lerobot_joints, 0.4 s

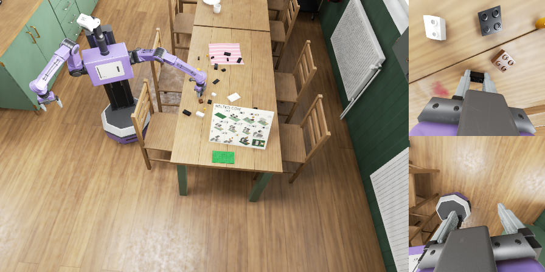R joints 164 -14 -44 105 48 -88 -22, 398 -431 959, 0 0 -100, 0 -100 0, 94. L joints 129 24 -45 69 45 -73 -7, 452 640 769, 0 1 -100, 52 -86 0, 30. Torso joints 551. Base. Camera 1845 95 2431, -50 22 -84, 35 94 4
{"right_j1.pos": 164.1, "right_j2.pos": -14.2, "right_j3.pos": -43.6, "right_j4.pos": 105.4, "right_j5.pos": 47.6, "right_j6.pos": -87.6, "right_j7.pos": -22.1, "right_grip.pos": 100, "left_j1.pos": 128.9, "left_j2.pos": 24.0, "left_j3.pos": -45.4, "left_j4.pos": 68.8, "left_j5.pos": 45.1, "left_j6.pos": -72.5, "left_j7.pos": -7.5, "left_grip.pos": 32, "t1.pos": 550.7, "forward.pos": 0.0, "left.pos": 0.0, "turn_left.pos": 0.0}

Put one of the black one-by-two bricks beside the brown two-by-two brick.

{"right_j1.pos": 164.1, "right_j2.pos": -14.2, "right_j3.pos": -43.6, "right_j4.pos": 105.4, "right_j5.pos": 47.6, "right_j6.pos": -87.6, "right_j7.pos": -22.1, "right_grip.pos": 100, "left_j1.pos": 129.1, "left_j2.pos": 24.3, "left_j3.pos": -45.3, "left_j4.pos": 68.9, "left_j5.pos": 45.2, "left_j6.pos": -72.6, "left_j7.pos": -7.6, "left_grip.pos": 48, "t1.pos": 550.5, "forward.pos": 0.0, "left.pos": 0.0, "turn_left.pos": 0.0}
